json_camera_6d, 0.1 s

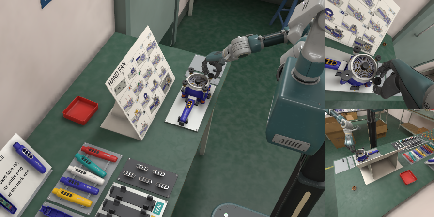R 219 -157 1707, -5 69 72, -76 -49 42, 30, tips 15 25 124, 24 69 126, 6 69 125, -10 40 66, -21 39 60. Base. Camera 1963, 5 -69 -72
{"arm": {"position": [0.219, -0.157, 1.707], "rotation": [-0.645, 0.528, -0.552, -0.762, -0.492, 0.420], "gripper": 0.030, "thumb": [0.015, 0.025, 0.124], "index": [0.024, 0.069, 0.126], "middle": [0.006, 0.069, 0.125], "ring": [-0.010, 0.040, 0.066], "little": [-0.021, 0.039, 0.060]}, "base": [0.000, 0.000, 0.000]}

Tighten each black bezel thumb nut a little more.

{"arm": {"position": [0.219, -0.154, 1.709], "rotation": [-0.646, 0.527, -0.553, -0.762, -0.493, 0.420], "gripper": 0.030, "thumb": [0.015, 0.024, 0.124], "index": [0.024, 0.069, 0.125], "middle": [0.006, 0.069, 0.125], "ring": [-0.010, 0.040, 0.065], "little": [-0.022, 0.039, 0.060]}, "base": [0.000, 0.000, 0.000]}
